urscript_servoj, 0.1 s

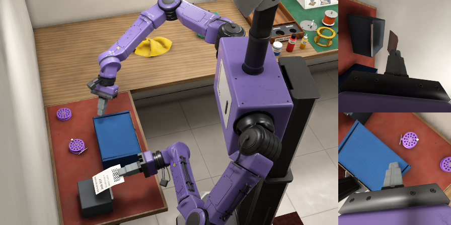R joints 96 52 66 96 88 52 -38, 578 -194 155, 22 41 -89, 88 -47 0, 0. L joints 43 37 87 116 -77 117 152, 498 98 152, 96 21 -17, 17 4 98, 0. Torso joints 833. Base. Camera 428 930 1429, -7 -65 -75, -100 8 3
servoj([1.6776, 0.8999, 1.1532, 1.6821, 1.5401, 0.9122, -0.6573]) # right
rq_move(255) # right
servoj([0.7487, 0.6390, 1.5172, 2.0310, -1.3437, 2.0439, 2.6583]) # left
rq_move(254) # left
set_torso([0.833])
set_base([0.000, 0.000, 0.0000])

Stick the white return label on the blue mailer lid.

servoj([1.6781, 0.8997, 1.1529, 1.6823, 1.5392, 0.9122, -0.6565]) # right
servoj([0.7478, 0.6380, 1.5169, 2.0287, -1.3453, 2.0443, 2.6594]) # left
rq_move(255) # left
